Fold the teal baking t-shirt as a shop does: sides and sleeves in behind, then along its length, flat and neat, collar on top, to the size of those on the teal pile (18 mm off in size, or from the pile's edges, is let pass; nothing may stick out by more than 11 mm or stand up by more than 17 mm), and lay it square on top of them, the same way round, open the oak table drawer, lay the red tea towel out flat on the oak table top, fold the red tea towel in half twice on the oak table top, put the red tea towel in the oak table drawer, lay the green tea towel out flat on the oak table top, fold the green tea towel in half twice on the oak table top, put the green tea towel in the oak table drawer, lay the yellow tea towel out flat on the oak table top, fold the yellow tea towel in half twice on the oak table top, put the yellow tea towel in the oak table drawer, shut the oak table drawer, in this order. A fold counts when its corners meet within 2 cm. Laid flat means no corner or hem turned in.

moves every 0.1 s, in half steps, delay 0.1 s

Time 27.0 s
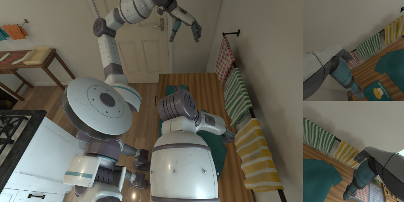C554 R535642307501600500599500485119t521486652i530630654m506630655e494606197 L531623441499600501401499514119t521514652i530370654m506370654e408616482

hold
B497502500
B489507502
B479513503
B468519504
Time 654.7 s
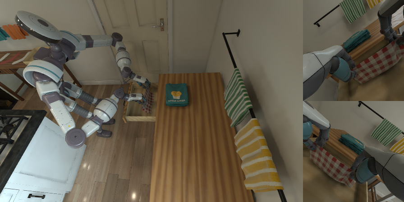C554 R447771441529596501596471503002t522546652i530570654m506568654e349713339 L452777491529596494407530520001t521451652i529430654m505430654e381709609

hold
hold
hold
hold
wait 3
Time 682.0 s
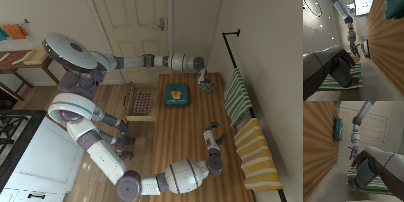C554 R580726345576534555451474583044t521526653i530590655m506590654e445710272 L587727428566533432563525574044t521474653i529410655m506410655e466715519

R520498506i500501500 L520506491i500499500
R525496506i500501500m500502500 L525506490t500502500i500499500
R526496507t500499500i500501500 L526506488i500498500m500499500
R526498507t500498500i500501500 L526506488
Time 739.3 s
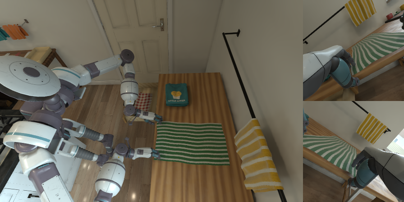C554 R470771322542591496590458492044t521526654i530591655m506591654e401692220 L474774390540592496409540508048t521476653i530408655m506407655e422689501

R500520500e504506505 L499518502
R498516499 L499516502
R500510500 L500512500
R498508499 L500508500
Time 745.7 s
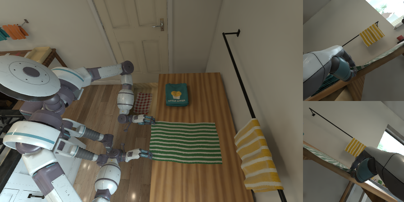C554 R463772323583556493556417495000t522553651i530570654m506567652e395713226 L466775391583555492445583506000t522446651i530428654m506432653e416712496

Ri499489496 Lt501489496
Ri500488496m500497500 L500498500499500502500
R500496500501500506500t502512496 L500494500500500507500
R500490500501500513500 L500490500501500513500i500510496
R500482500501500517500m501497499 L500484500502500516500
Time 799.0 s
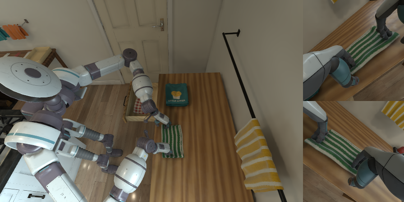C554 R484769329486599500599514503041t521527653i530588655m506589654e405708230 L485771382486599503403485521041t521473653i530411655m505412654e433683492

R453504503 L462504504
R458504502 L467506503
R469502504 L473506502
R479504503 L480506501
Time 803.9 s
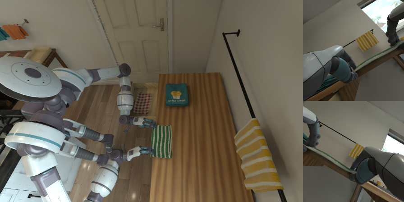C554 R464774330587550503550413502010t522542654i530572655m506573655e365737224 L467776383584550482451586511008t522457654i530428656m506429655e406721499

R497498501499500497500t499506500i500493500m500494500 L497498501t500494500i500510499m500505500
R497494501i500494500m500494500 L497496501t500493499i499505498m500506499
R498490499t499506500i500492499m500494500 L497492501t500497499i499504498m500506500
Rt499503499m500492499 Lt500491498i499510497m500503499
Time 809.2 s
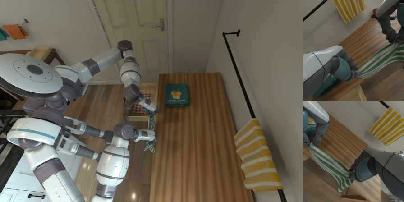C554 R467731339497600500600503503000t523544655i531564655m506565655e402701233 L469735390496600501402496521000t522455654i533435656m506436655e425673511

B495527501
B495530500
B494532500
B494533500
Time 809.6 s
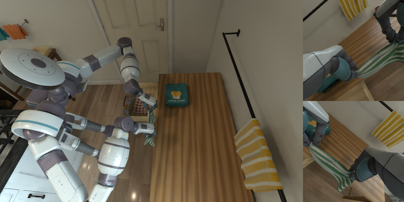C554 R466731349497600499600503504000t523544655i531564655m506565655e401701243 L468735401496600501402496521000t522455654i533435656m506436655e424673520

B494535501
B494537501
B493538500
B493538500
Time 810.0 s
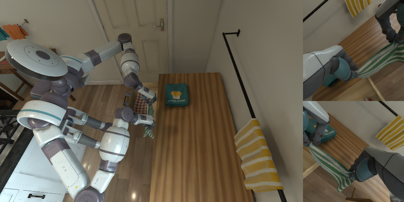C554 R464731367497600499600503504000t523544655i531564655m506565655e399701262 L467735418496600501402496521000t522455654i533435656m506436655e422673540

B493539501
B493539501
B493539500
B493538500
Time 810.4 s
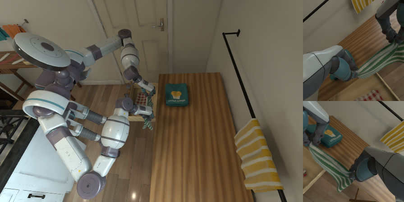C554 R463731382497600499600503504000t523544655i531564655m506565655e398701275 L465735434496600501402496521000t522455654i533435656m506436655e420673553

B493537500
B493536501
B494535501
B494533500
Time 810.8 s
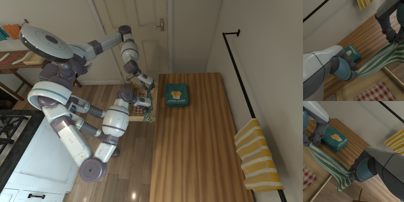C554 R461731399497600499600503504000t523544655i531564655m506565655e397701292 L463735450496600501402496521000t522455654i533435656m506436655e418673569

B495531500
B495528500
B496525501
B496523500
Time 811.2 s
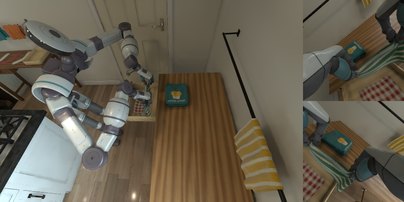C554 R460731413497600499600503504000t523544655i531564655m506565655e396701305 L462735464496600501402496521000t522455654i533435656m506436655e417673583

B496520500
B497517500
B498513501
B498510500
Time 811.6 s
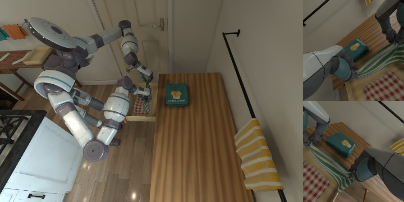C554 R459731423497600499600503504000t523544655i531564655m506565655e395701316 L461735474496600501402496521000t522455654i533435656m506436655e416673594

B499506500
B499503500
B495504500
B486510500
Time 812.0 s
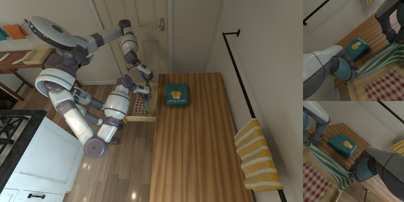C554 R459731425497600499600503504000t523544655i531564655m506565655e395701318 L461735477496600501402496521000t522455654i533435656m506436655e416673595

B476518500
B467525500
B460529500
B456532500
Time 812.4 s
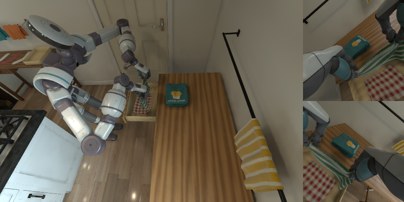C554 R451732432496600500600504504000t523544655i531564655m506565655e386701325 L453735483496600502402496521000t522455654i533435656m506436655e407673602

B457532500
B460530500
B465526500
B473520500
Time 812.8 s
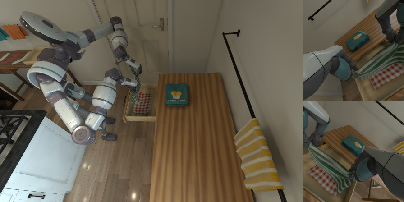C554 R433731447497600499600503504000t523544655i531564655m506565655e369701340 L435734499496600501402496521000t522455654i533435656m506436655e390673618

B483513500
B493505500
hold
hold
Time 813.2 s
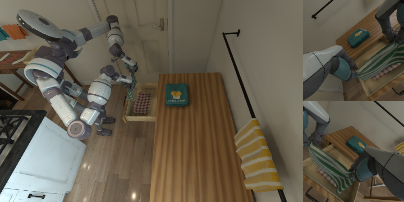C554 R424731455497600499600503504000t523544655i531564655m506565655e361701347 L426734506497600501402497521000t522455654i533435656m506436655e382673625

hold
hold
hold
hold
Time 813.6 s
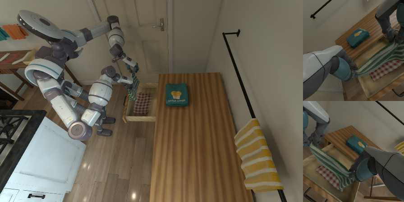C554 R426731454497600499600503504000t523544655i531564655m506565655e361701347 L428735505496600501402496521000t522455654i533435656m506436655e382673624

hold
hold
hold
hold
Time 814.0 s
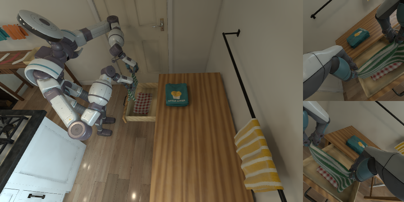C554 R426732454497600499600503504000t523544655i531564655m506565655e361701347 L427735505496600501402496521000t522455654i533435656m506436655e382673624

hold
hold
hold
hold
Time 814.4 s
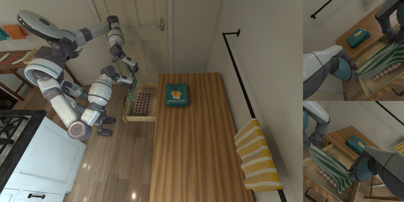C554 R425731454497600499600503504000t523544655i531564655m506565655e361701347 L427735505496600501402496521000t522455654i533435656m506436655e382673624

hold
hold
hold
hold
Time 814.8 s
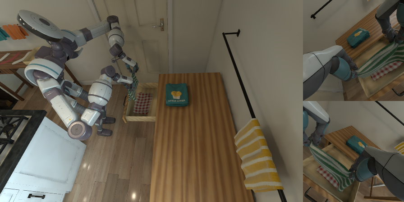C554 R425731454497600499600503504000t523544655i531564655m506565655e361701347 L427735505496600501402496521000t522455654i533435656m506436655e382673624

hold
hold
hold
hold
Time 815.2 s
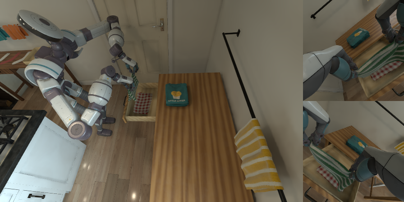C554 R425731454497600499600503504000t523544655i531564655m506565655e361701347 L427735505496600501402496521000t522455654i533435656m506436655e382673624

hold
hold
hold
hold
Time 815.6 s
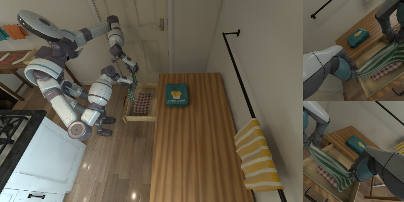C554 R425731454497600499600503504000t523544655i531564655m506565655e361701347 L427735505496600501402496521000t522455654i533435656m506436655e382673624

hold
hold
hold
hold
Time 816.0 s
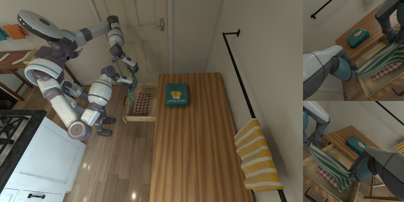C554 R425731454497600499600503504000t523544655i531564655m506565655e361701347 L427735505496600501402496521000t522455654i533435656m506436655e382673624

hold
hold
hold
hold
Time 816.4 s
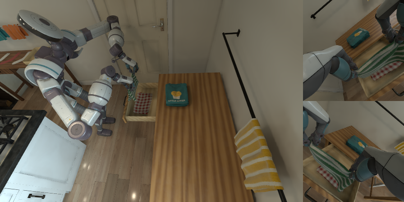C554 R425731454497600499600503504000t523544655i531564655m506565655e361701347 L427735505496600501402496521000t522455654i533435656m506436655e382673624

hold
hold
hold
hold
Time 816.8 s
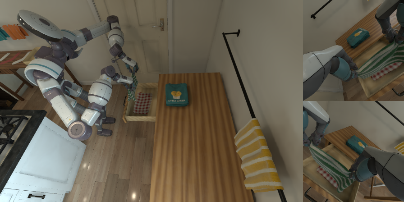C554 R425731454497600499600503504000t523544655i531564655m506565655e361701347 L427735505496600501402496521000t522455654i533435656m506436655e382673624

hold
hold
R513502499500500496500 L513502499499500497500
R527506496501500491500 L528504497498500492500
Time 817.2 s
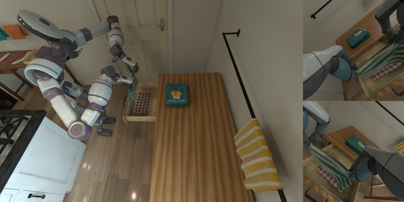C554 R426731454498600500600502504000t523544655i531564655m506565655e361701347 L428735505497600501402497521000t522455654i533435656m506436655e382673624

R543512492501500487500 L542510494497500486500
R556516491501500484500 L553514491495500482500
R559520490500502481500 L559518490496500481500e505518492
R557522489501502479500 L558518492496500481500e504516493
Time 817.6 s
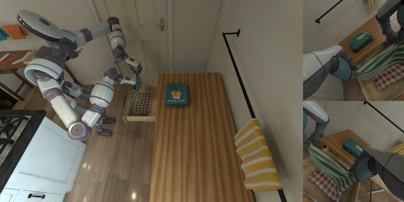C554 R436734452507600500600493504000t523544655i531564655m506565655e360703347 L438737504507600499402507520000t522455654i533435656m506436655e383676623

R556524491501500479500 L556520491496500481500e504520493
R554526490501500479500 L554522490494502480500e503526492
R554532490501500479500e488518500 L555528492496502481500e503528492
R554534490503500481500e488518500 L555532492496500481500e502530489
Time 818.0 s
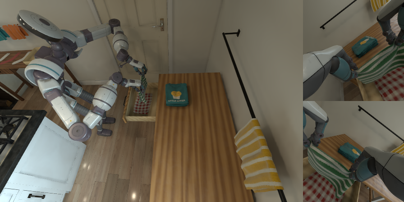C554 R449739450521598500598479504000t523545655i531564655m506565655e358706347 L450742502520598496404520521000t522455654i533435656m506435655e384680621

R553536491502500482500e489522502 L553532491495500482500
R549540491502500482500e488528507 L549538491495500482500
R549540491502500482500e490528508 L550538492495500482500
R548544493501500484500e492528512 L548542493496500483500
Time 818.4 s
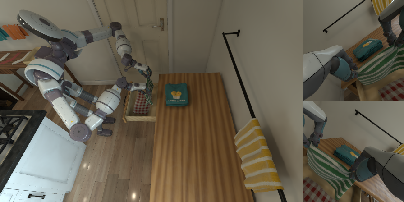C554 R460747448533595501594467503000t523545655i531564655m506565655e356711348 L462749500532595493408532520000t522455654i533435656m506435655e385686618

R545548493500500486500e496530514 L545546493497500486500
R542550494500500488500e496530514 L540548493498500489500
R529552495501500491500e494528513 L529550495498500492500
R520544499 L518542497
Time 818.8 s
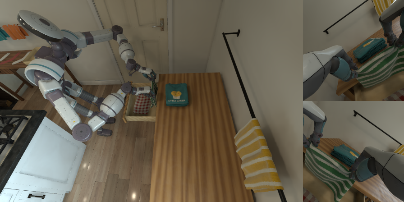C554 R470757447541591501591459503000t523545655i531564655m506565655e356717350 L472759498540591492411540520000t522455654i533435656m506435655e386694615

R510536499 L507536500498500496500
R506524499 L504524500
R501514498 L502514501
R500506500 L501504498500500500500
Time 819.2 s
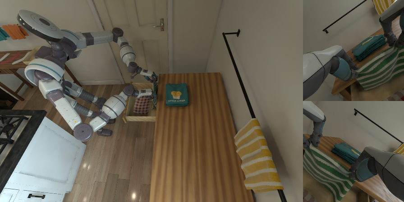C554 R472764446542591501591458504000t523545655i531564655m506565655e355720352 L474766498541591491412542519000t522455654i533435656m506435655e386699613

hold
hold
hold
hold
